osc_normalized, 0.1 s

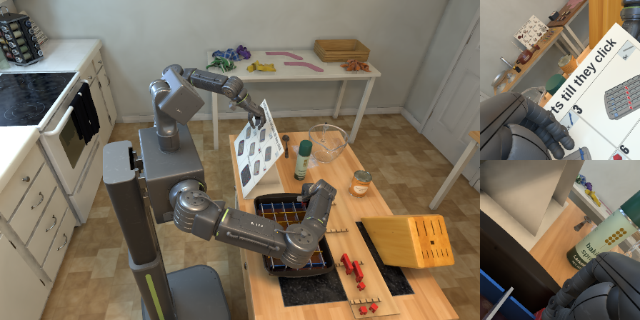R 557 -61 971, 3 9 -100, 25 96 10, 0, tips 12 42 102, 19 37 103, 5 40 103, -9 36 47, -19 35 43. L 440 228 1173, 6 -3 -100, -90 43 -6, 9, tips 13 -29 104, 20 -50 106, 5 -50 105, -8 -33 55, -18 -33 50. Base. Camera -1 -769 1894, 27 72 -64, 94 -33 3

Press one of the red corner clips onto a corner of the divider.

[0.000, 0.001, 0.015, 0.000, 0.000, 0.000, 1.00, 0.000, 0.000, 0.000, 0.000, 0.000, 0.000, 0.000, 0.000, 0.000, 0.000, 0.000, 0.000, 0.000, 0.000, 0.000, 0.000, 0.000, 0.000, 0.000, 0.000, 0.000, 0.78, 0.000, 0.000, 0.000, 0.000, 0.000, 0.000, 0.000, 0.000, 0.000, 0.000, 0.000, 0.000, 0.000, 0.000, 0.000, 0.000, 0.000, 0.000]
